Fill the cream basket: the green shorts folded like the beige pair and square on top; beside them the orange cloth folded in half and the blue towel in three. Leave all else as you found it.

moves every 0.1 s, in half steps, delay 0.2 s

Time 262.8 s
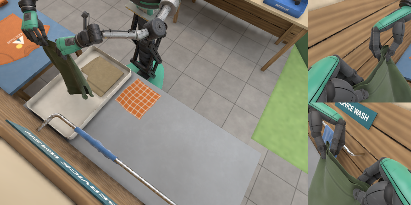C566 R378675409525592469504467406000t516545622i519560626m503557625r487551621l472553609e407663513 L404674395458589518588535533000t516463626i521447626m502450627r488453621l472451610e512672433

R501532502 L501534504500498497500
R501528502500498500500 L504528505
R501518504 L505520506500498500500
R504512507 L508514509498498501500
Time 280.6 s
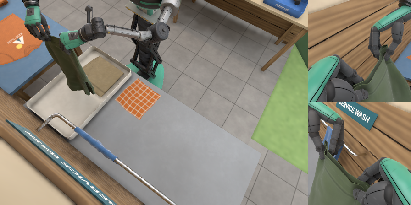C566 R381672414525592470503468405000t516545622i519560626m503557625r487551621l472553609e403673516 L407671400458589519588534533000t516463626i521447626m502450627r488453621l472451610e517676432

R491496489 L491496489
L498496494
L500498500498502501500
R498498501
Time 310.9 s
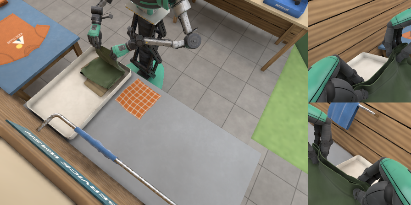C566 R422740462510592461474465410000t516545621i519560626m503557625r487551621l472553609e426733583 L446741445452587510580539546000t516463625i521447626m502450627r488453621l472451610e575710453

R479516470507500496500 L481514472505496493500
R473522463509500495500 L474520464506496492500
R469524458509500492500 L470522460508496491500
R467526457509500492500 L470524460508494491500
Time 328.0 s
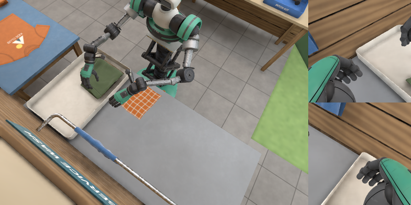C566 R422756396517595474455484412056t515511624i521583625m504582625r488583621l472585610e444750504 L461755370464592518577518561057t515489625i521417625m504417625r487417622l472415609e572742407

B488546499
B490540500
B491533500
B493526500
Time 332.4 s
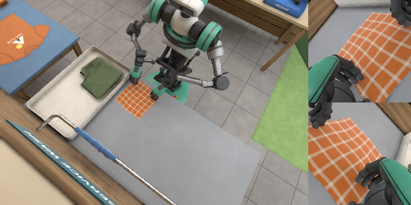C566 R487798431501600500464500407037t515521624i521573625m504573625r488574621l473576610e476772534 L523798402500600500585500552037t515479624i521427625m504427625r487426622l472425609e629752403

L500500500
hold
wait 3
R499498498
hold
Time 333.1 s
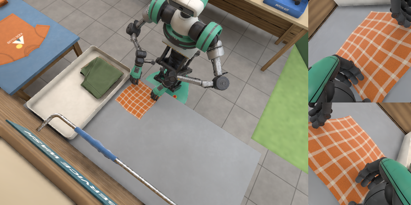C566 R487799432500600500464500407037t515521624i521573625m504573625r488574621l473576610e476772535 L523799402500600500585500553037t515479624i521427625m504427625r487426622l472425609e629753403

hold
hold
R500504500 L500502500
R502508499 L500508500
R500514497 L498514501
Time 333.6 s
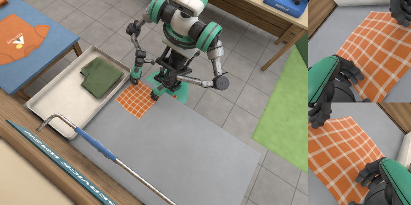C566 R487799431500600500464500407037t515521624i521573625m504573625r488574621l473576610e475772535 L523799402500600500585500553037t515479624i521427625m504427625r487426622l472425609e629753403

R500518497501502502500 L498518501
R499522496 L500522503
R499520496 L500522503498498501500
R500516497 L498516501
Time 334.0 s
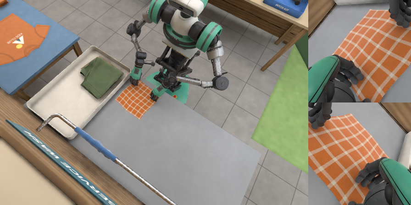C566 R487802431500600500464500407037t515521624i521573625m504573625r488574621l473576610e476773534 L523802402500600500585500553037t515479624i521427625m504427625r487426622l472425609e629754404

R500512500 L500510500
R500506500
R500506500 L500502500
Rt500502500i500498500m500498500r500498500l500499500 Lt500499500i500502500m500502500r500502500l500502500
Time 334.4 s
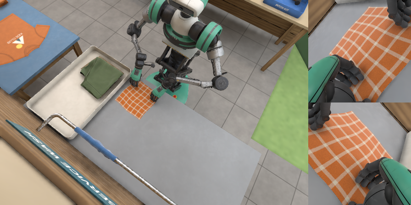C566 R487805430500600500464500407037t515520624i521573625m504573625r488574621l473576610e477773534 L523806402500600499585501553037t515479624i521427625m504427625r487426622l472425609e629755405

Rt500505499m500499500r500494500l500494500 Lt500493499i500504499r500506500l500505500
Rt501515497i500494499m500497499 Lt501483496i500509498m500504499
Rt502522495i500490498m500495499 Lt502478494i500512497m500506498r500504500l500504500
Rt501517496m500495499r500498500l500498500 Lt501486497i500508499m500505499r500503500l500503500
Rt499488502i500504501m500502501r500503500l500503500 Lt499514504i500493502m500497501r500496500l500497500
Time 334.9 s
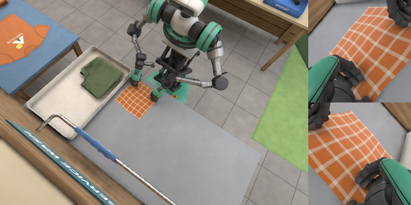C566 R487805430500600500464500407030t515526623i521571625m504571625r488569621l473571610e477773534 L523806402500600499585501553026t516471623i521432624m504429625r487431622l472429609e629755405

Rt498484504i500506502m500502502r500502500l500501500 Lt498517505i500492503m500498502r500498500l500498500
Ri500506502m500503502
Rt500497501r500496500l500496500 Lt500501500i500499500m500499500r500504500l500504500
Rt501508499i500497500m500499500r500494500l500495500 Lt500493499i500503499m500501499r500506500l501506500
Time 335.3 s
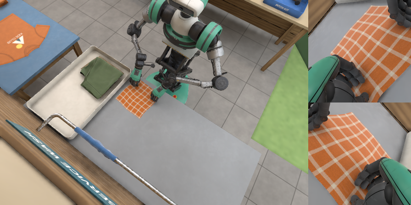C566 R487805430500600500464500407023t515529623i521567624m504568624r488570621l473572610e477773534 L523806402500600499585501553025t515471624i521433625m504431625r487430622l472428609e629755405

Rt502517496i500492498m500497499 Lt501487498i500505499m500502499
Rt502519494i500490497m500495498 Lt501484496i500508498m500504499r500502500
Rt502518493i499489497m500494498r500498500l500497500 Lt502480492i500511497m500506498r500501500l500501500
Rt501509497i500494499m500496500r500498500 Lt502484494i500509498m500506499r500502500l500502500
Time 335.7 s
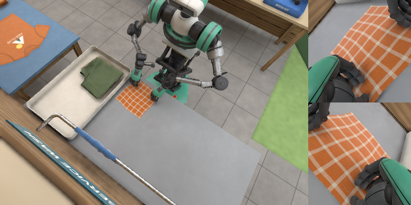C566 R487805430500600500464500407010t516539621i521563624m504566624r488564621l473567610e477773534 L523806402500600500585500553015t516464623i521436624m504432624r487436622l473434609e629755405

Rt498484507i500506503m500503503r500499500l500499500 Lt501493498i500505499
Rt498486506m500504502r500498500l500498500 Lt498517506i500495502m500500502r500500499l499500500
Rt499498502i500500501m500500501r500496500l500496500 Lt498516506i500496502r500502500l500502500
Rt501511496i500495498m500496499 Lt499506503i500498501m500498501r500501500l500501500
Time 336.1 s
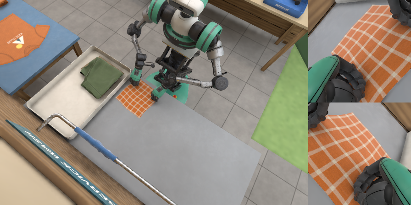C566 R487805430500600500464500407000t516545620i521558623m504562623r488562621l473564610e477773534 L523806402500600499585501553000t517451618i521442623m504438623r488438622l473436609e629755405

Rr500497500 Lt500504502i500499501m500501501
Rt499491503i500503502m500499502r500502500l500502500 Lt501498500i499500500m500501500r500504500l500503500
Lt501493498i500504499m500503499l500504500
Ri501505503 Lt501489497i500506499m500503499r500504500l500504500
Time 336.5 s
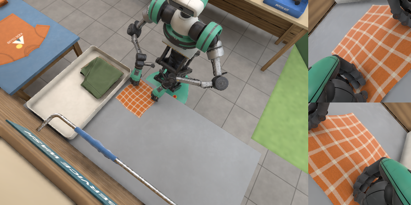C566 R487805430500600500464500407000t516546620i521557623m504559623r488559621l472561610e477773534 L523806402500600499585501553011t515464624i521439625m504437625r488439621l472437609e629755405

Rt500493502i501505502m499502502 Lt500494498i500503499
Rt500497501i500501501m499500501r500498500l500498500 Lt501493498i500504499m500502500
Ri500501501 Lt501493497i500504498m500503499r500501500l500501500
Rt500502500i500499500m500499500r500495500l500494500 Lt499508503i500500501m500502501r500499500l500499500
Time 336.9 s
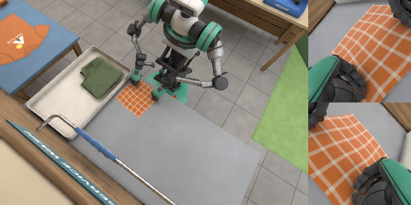C566 R487805430500600500464500407007t515537624i521558625m504559625r488561621l472563610e477773534 L523806402500600499585501553000t516456622i521443624m504441624r488443621l472441609e629755405

Rt501510497i500495498m501497499r500493500l500493500 Lt500503501m500500501r500501500l500501500
Rt502516494i500492497m501495498 Lt499508503i500498501r500499500l500499500
Rt501512496 Lt500500501i500499500m500500501r500502500l500502500
Rt501506498i500496499m500499500 Lt501492497i500504498m500502499r500503500l500503500
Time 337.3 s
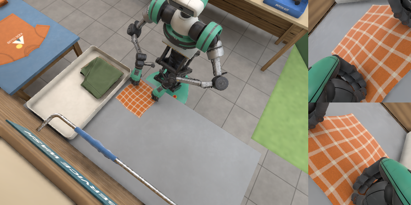C566 R487805430500600500464500407000t515542623i521555624m504556624r488555622l472556610e477773534 L523806402500600499585501553000t515458623i521444625m504443625r488444621l472442609e629755405

Rt502513494i499492497m500498499r500499500 Lt500498501i500503501m500504501r500505500l500505500
Rt500497502i500499501m499498501r500495500l500494500 Lt500499501i500501501m500504500r500505500l500505500
Rt500497503 Li500503501m500504501r500505500l500505500
Ri500498501m500497501r500496500 Lt500496500i500505500m500505500r500505500l501505500
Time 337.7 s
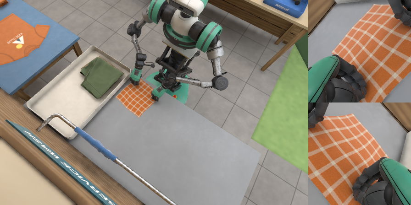C566 R487805430500600500464500407000t515545622i521554624m504554624r488553621l472554610e477773534 L523806402500600499585501553000t515456623i521445625m504445625r487447622l472445609e629755405

Rt500503501i500496501m500496501 Lt500496500m500505500
Rt500504500i500495500m500495500 Lt500495500i500506499m500505500
Ri500494499m500495500 Lt501486495i499509497m500504498
Rt502513495i499491497m501496498 Lt503470486i498518492m501510495
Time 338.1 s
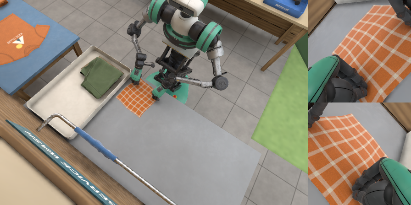C566 R487805430500600500464500407000t514543625i521553626m504550626r488547622l472549610e477773534 L523805402499600499585501553000t515458625i521447626m504450626r487453622l473451609e629755405

Rt504529487i498484493m501492495 Lt506456475i497526487m501513492
Rt506540477i497477488m501489493 Lt506460477
Rt506539477
Rt506536478 Lm500512494
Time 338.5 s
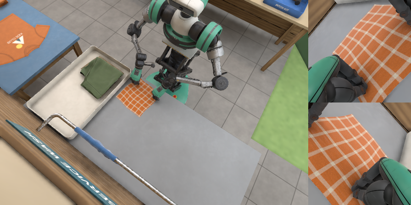C566 R487805430500600500464500407000t514547624i522551626m504547625r488547622l472549610e477773534 L523805402500600499585501553000t514452624i521448626m505453625r487453622l473451609e629755405

hold
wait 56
R500508500 L500504500502500499500
R501510502502498499500
R501510504 L503504503
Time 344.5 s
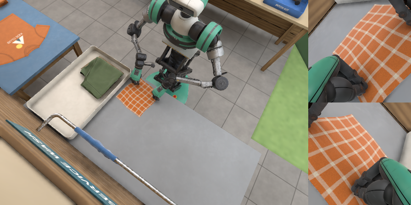C566 R487805430500600500464500407000t514549623i522551626m505548625r488547622l472549610e477773534 L523805402500600499585501553000t514452624i522448626m505453625r487453622l473451609e629755405

R504510507503496500500 L507504508502498499500
R509510513503496500500 L512504516502496499500
R512510519503496500500 L515504524500494500500
R513510523502494499500 L519504528500494500500
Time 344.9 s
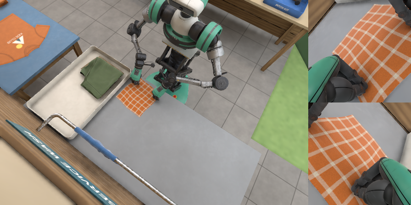C566 R487805430500600500466500406000t514549623i522551626m505548625r488547622l472549610e477773535 L523805403500600500584500554000t514452624i522448626m505453625r487453622l473451609e630755405

R514510525502494499500 L521504530500494500500e512498505
R514508525503494500500 L522504531500494497500
R515508524 L522504534500494497500
R514508522503496500500 L521504530502494499500
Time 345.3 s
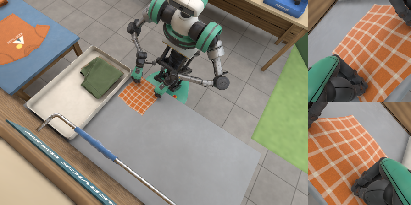C566 R490805435500600499469499405000t514549623i522551626m505548625r488547622l472549610e476772540 L527805409500600500582500558000t514452624i522448626m505453625r487453622l473451609e633755406

R513508521502496499500 L518504527500494500500
R509508516502496499500 L514504519
R506508510 L509504513
hold
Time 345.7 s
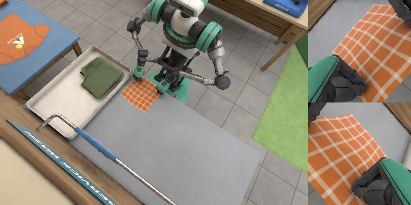C566 R492805438500600500471500404000t514549623i522551626m505548625r488547622l472549610e476772543 L531805414500600500580500561000t514452624i522448626m505453625r487453622l473451609e634756408

R501508504 L501502502
R501500504 L501496502
R501490504 L501484502
R500476500 L500470500
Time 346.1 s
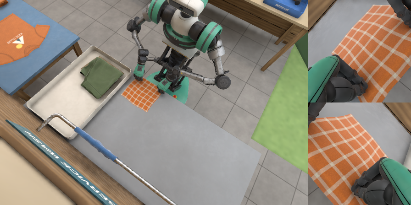C566 R493805439500600499472499404000t514549623i522551626m505548625r488547622l472549610e476771544 L532805416500600500579500561000t514452624i522448626m505453625r487453622l473451609e635756408

R499464498 L500462500
R500468500 L500466500
R500476500 L498474501
R500486500t501499499i499496499m499502500r500504500l500504500 L500486500t500506500i500501499m499496500r500496500l500496500
